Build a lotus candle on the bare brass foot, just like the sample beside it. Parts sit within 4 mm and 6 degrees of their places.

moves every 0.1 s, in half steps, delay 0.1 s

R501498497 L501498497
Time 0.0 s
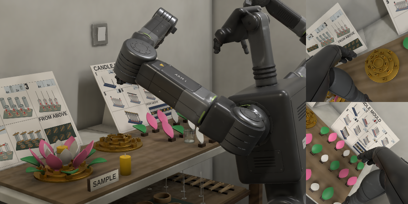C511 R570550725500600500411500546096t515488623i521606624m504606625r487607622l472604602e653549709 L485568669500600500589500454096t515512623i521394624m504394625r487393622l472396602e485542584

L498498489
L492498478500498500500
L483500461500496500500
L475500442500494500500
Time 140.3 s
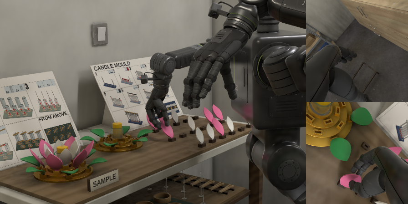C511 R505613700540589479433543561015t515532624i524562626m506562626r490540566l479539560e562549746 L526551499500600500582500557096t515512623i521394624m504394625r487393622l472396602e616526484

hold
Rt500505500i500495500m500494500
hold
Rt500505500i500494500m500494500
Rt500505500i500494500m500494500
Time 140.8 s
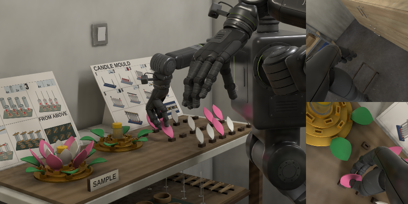C511 R505613700539590479433543560006t515536624i524558626m506556626r490540566l479539560e562549746 L526551499500600500582500557096t515512623i521394624m504394625r487393622l472396602e616526484

Rt500505500i500494500m500495500
Rt500503500i500495499m500498499
Rt500504498i499498499m500497498
Rt501509496i499497498m500496497r500500497l500500498
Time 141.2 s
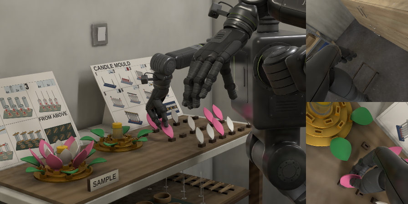C511 R505613700539590479433543560000t515538625i524553626m506553626r490540566l479539560e562549746 L526551499500600500582500557096t515512623i521394624m504394625r487393622l472396602e616526484

Rt501512495i498496498m499494497l501500497
Rr500500497
Ri499495498r500500497l501501497
R498496501m500494497r500500497
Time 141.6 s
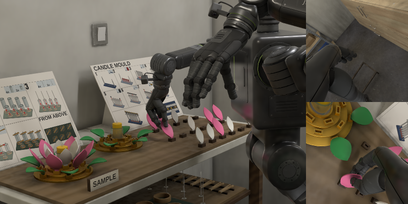C511 R505613700539590479433543560000t515540624i523553625m506553626r490540563l479539557e562549746 L526551499500600500582500557096t515512623i521394624m504394625r487393622l472396602e616526484

R497492499r500500497l500500498
R497486499r500500497l500500498
R497478499
R497470499r500501497l500501498
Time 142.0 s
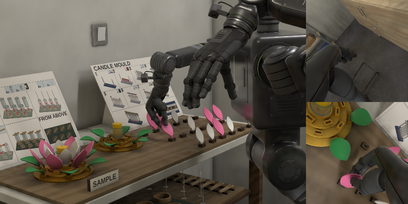C511 R505611700539590479433543560000t515539624i524553625m506553625r490540559l479540554e562549746 L526551499500600500582500557096t515512623i521394624m504394625r487393622l472396602e616526484

R499464498
R499462498
R497472499r499501499l500501499
R497486499
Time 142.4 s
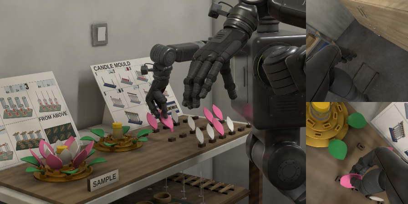C511 R505604699539590479433543561000t515539624i524553625m506553625r490541557l478541552e562548746 L526551499500600500582500557096t515512623i521394624m504394625r487393622l472396602e616526484

hold
Rr500501499
hold
R498498501
R498490501
R497480499
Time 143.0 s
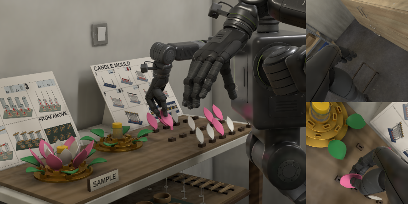C511 R505603700539590479433543560000t515539624i524553625m506553625r490542556l478542551e562548746 L526551499500600500582500557096t515512623i521394624m504394625r487393622l472396602e616526484

R497464499
R496450498
R485444496500496500500
R468444493498492501500
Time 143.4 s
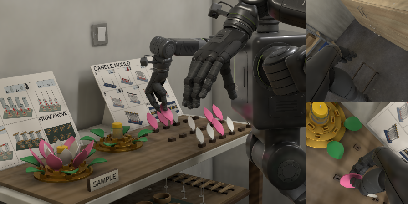C511 R505596700539590479433543561000t515539624i524553625m506553625r490543556l478542551e562548746 L526551499500600500582500557096t515512623i521394624m504394625r487393622l472396602e616526484

R444456490499488503500
R423470487499482503500
R405488483498476504500
R393496479496474505500e429464478
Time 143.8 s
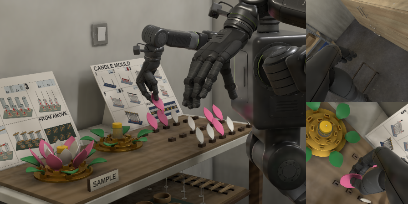C511 R495587698539590482428542554000t515539624i524553625m506553625r490543556l478542551e552543745 L526551499500600500582500557096t515512623i521394624m504394625r487393622l472396602e616526484

R388498478497474507500
R387498481497474507500
R389500480497472507500
R386500479497472507500
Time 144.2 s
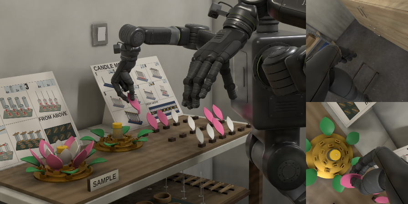C511 R473587694540591488418541539000t515540624i524553625m506553625r490543556l478542551e536536739 L526551499500600500582500557096t515512623i521394624m504394625r487393622l472396602e616526484

R392504480496474505500e432482457
R400510482496476505500
R418520486496480505500
R440534490498486504500
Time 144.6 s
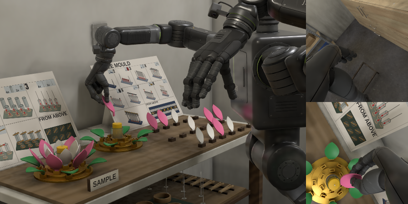C511 R451587690539592493411540521000t515540624i524553625m506553625r490543556l478542551e521533730 L526551499500600500582500557096t515512623i521394624m504394625r487393622l472396602e616526484

R466546497499492503500
R484554499499496503500
R496552501
R498546501
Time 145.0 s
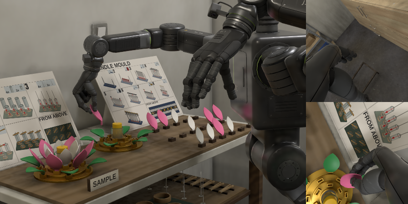C511 R442596688538592495409539514000t515540624i524553625m506553625r490543556l478542551e515536726 L526551499500600500582500557096t515512623i521394624m504394625r487393622l472396602e616526484

R498536501
R500526500
R500512500
hold
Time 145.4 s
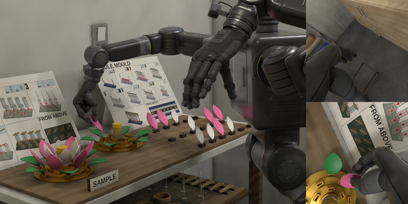C511 R442604688538592494409538514000t515540624i524553625m506553625r490543556l478542551e515539726 L526551499500600500582500557096t515512623i521394624m504394625r487393622l472396602e616526484

hold
R500500500
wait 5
R501504502
R499508503499500503500
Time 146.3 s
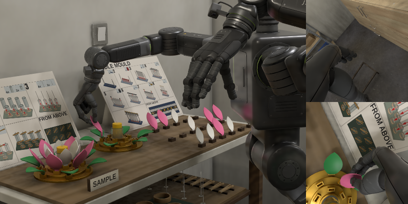C511 R442604688538592494409538514000t515540624i524553625m506553625r490543556l478542551e515539726 L526551499500600500582500557096t515512623i521394624m504394625r487393622l472396602e616526484

R498508501
R498506501
R500504500t502511497r500501500e500494500
R503504501
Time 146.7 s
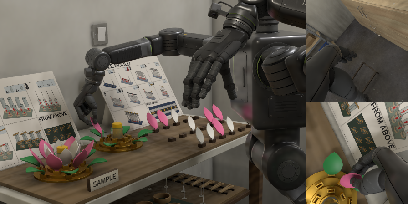C511 R442606689536593494408537514000t515540624i524553625m506553625r490543556l478542551e515540727 L526551499500600500582500557096t515512623i521394624m504394625r487393622l472396602e616526484

R502504499
R500506500
R497504499
hold
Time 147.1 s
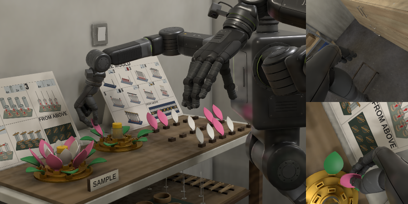C511 R443607689536593494408537514000t515540624i524553625m506553625r490543556l478542551e515540727 L526551499500600500582500557096t515512623i521394624m504394625r487393622l472396602e616526484

hold
hold
R498502501500498500500
R498504501
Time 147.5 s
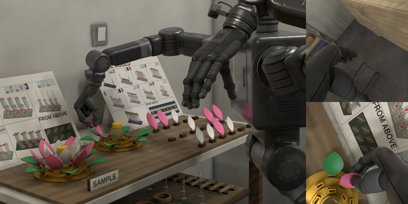C511 R443608689536593494408537514000t515540624i524553625m506553625r490543556l478542551e515540727 L526551499500600500582500557096t515512623i521394624m504394625r487393622l472396602e616526484

R500506500497496499500
R500506500t501508497i499496499m499495498
Rt500503499i500499499m500498499
R498502501t500499500i500501500m500501500
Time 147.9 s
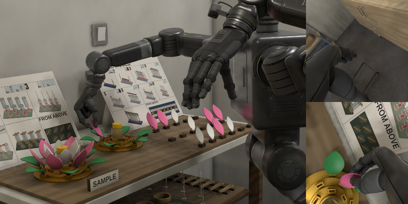C511 R443609689537593494408537512000t515540624i524554626m506553626r490543556l478542551e515540727 L526551499500600500582500557096t515512623i521394624m504394625r487393622l472396602e616526484

Rt500499500
Rt500498500i500502500m500502500
Rt500498500i500502500m500502500
Rt500495500i500506500m500507500r500499501l500499501
